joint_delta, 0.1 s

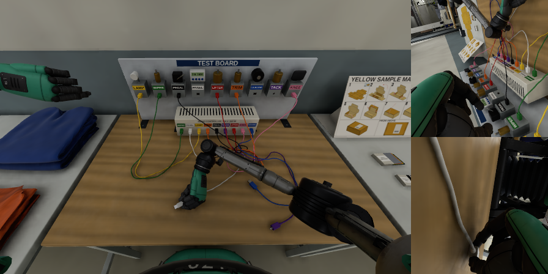R joints 44 12 -66 70 99 -97 -172, 302 82 16, -26 75 -60, -93 -37 -6, 2, tips 14 35 123, 19 59 125, 6 44 72, -10 40 63, -21 39 57. L joints 42 94 -36 99 151 -58 -144, 491 358 350, 83 -27 -49, 34 94 6, 12, tips 16 -28 124, 15 -65 126, 6 -43 74, -10 -40 66, -21 -39 59. Torso joints 310. Base. Head 0 43. Camera 109 0 566, 69 0 -73, 0 -100 0

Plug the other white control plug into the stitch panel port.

R500501500499498502505498t504521492i501477490m500500497r500500498l500501499 L500498501499498500501501t500501500i501500500m500500500r500499499l499500500 B500500500
